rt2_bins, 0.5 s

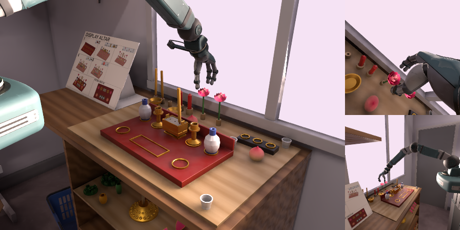R 772 -158 160, -1 0 -100, 97 -24 -1, 59, tips 15 9 125, 24 84 125, 6 84 125. Base. Camera -196 -553 509, 80 43 -42, 48 -88 1

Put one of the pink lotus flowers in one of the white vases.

0 130 128 124 128 128 128 97 128 128 128 128 128 128 128 128 128 128 128 128
